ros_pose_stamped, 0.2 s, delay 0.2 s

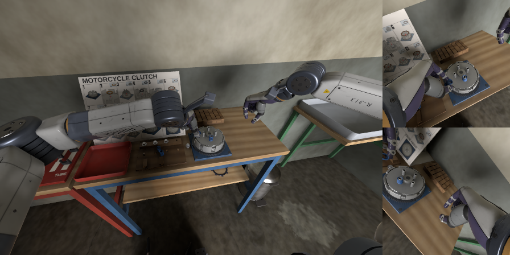R 525 -331 979, 0 0 -100, 94 34 0, 10, tips 15 29 124, 15 64 125, 6 44 74, -10 40 66, -21 39 60. L 498 -103 959, -4 -39 -92, -100 7 2, 4, tips 15 -34 124, 15 -61 127, 7 -44 67, -10 -42 59, -21 -41 54. Base. Camera 133 -15 1308, 75 -13 -65, -18 -98 0
right_pose: {position: {x: 0.5248, y: -0.3306, z: 0.9786}, orientation: {x: 0.572, y: 0.820, z: -0.001, w: 0.000}}
right_gripper: {position: 0.0096}
right_thumb: {thumb_x: 0.0150, thumb_y: 0.0289, thumb_z: 0.1244}
right_index: {index_x: 0.0152, index_y: 0.0635, index_z: 0.1250}
right_middle: {middle_x: 0.0062, middle_y: 0.0435, middle_z: 0.0741}
right_ring: {ring_x: -0.0100, ring_y: 0.0402, ring_z: 0.0660}
right_little: {little_x: -0.0213, little_y: 0.0392, little_z: 0.0596}
left_pose: {position: {x: 0.4981, y: -0.1026, z: 0.9590}, orientation: {x: 0.670, y: -0.716, z: 0.128, w: 0.151}}
left_gripper: {position: 0.0035}
left_thumb: {thumb_x: 0.0152, thumb_y: -0.0340, thumb_z: 0.1244}
left_index: {index_x: 0.0152, index_y: -0.0610, index_z: 0.1266}
left_middle: {middle_x: 0.0067, middle_y: -0.0440, middle_z: 0.0671}
left_ring: {ring_x: -0.0099, ring_y: -0.0415, ring_z: 0.0595}
left_little: {little_x: -0.0213, little_y: -0.0407, little_z: 0.0541}
base: {forward: 0.0000, left: 0.0000, turn_left: 0.000}

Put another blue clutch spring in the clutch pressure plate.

right_pose: {position: {x: 0.5250, y: -0.3306, z: 0.9779}, orientation: {x: 0.572, y: 0.820, z: -0.001, w: 0.000}}
right_gripper: {position: 0.0093}
right_thumb: {thumb_x: 0.0152, thumb_y: 0.0289, thumb_z: 0.1245}
right_index: {index_x: 0.0148, index_y: 0.0638, index_z: 0.1250}
right_middle: {middle_x: 0.0064, middle_y: 0.0435, middle_z: 0.0738}
right_ring: {ring_x: -0.0101, ring_y: 0.0402, ring_z: 0.0658}
right_little: {little_x: -0.0211, little_y: 0.0392, little_z: 0.0597}
left_pose: {position: {x: 0.5146, y: -0.1167, z: 0.9575}, orientation: {x: 0.605, y: -0.659, z: 0.299, w: 0.332}}
left_gripper: {position: 0.0000}
left_thumb: {thumb_x: 0.0161, thumb_y: -0.0446, thumb_z: 0.1216}
left_index: {index_x: 0.0172, index_y: -0.0496, index_z: 0.1231}
left_middle: {middle_x: 0.0068, middle_y: -0.0441, middle_z: 0.0637}
left_ring: {ring_x: -0.0098, ring_y: -0.0427, ring_z: 0.0567}
left_little: {little_x: -0.0214, little_y: -0.0412, little_z: 0.0517}
